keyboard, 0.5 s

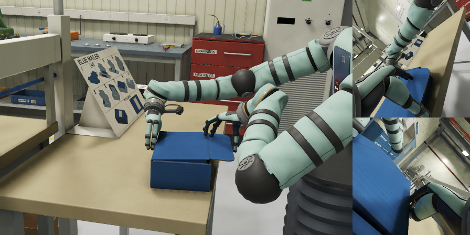R -51 394 1009, -4 91 -42, -9 -42 -90, 7, tips 13 30 104, 18 49 105, 3 49 105. L 145 368 1011, -20 96 18, 73 27 -63, 79, tips 12 9 104, 18 -77 107, 4 -90 105. Base. Camera 1255, 1 29 96, 100 -4 0

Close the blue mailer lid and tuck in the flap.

L> r1 k3 q1 l3 thumb 0 2 -1 index 0 -7 -1
